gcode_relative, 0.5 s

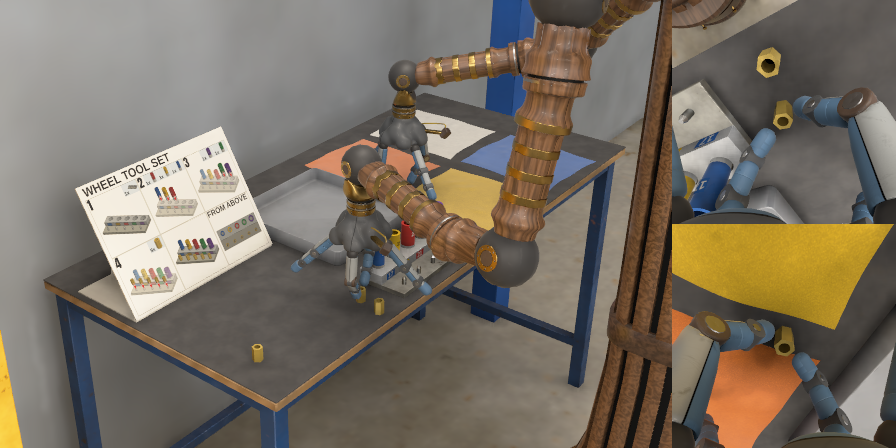R 736 -248 34, 0 0 -100, 39 92 0, 34, tips 0 -27 179, 144 0 160, 0 26 179, -144 0 160. L 496 241 39, 0 0 -100, -35 94 0, 33, tips 0 27 179, 145 0 159, 0 -26 178, -146 0 158. Base. Camera -614 1698 1166, 55 -69 -47, -78 -63 0

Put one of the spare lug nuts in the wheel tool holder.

T1 G91 G1 X0.1 Y0.1 Z-4.0 A0.0 B0.0 C0.0 S32.4
T1 M100 (thumb) 0.0 1.4 0.0
T1 M100 (middle) 0.0 -1.4 0.4
T2 G91 G1 X-0.2 Y-0.1 Z-8.8 A0.0 B0.2 C-0.5 S32.4
T2 M100 (thumb) 0.0 -0.9 0.0
T2 M100 (middle) 0.0 1.2 -0.1
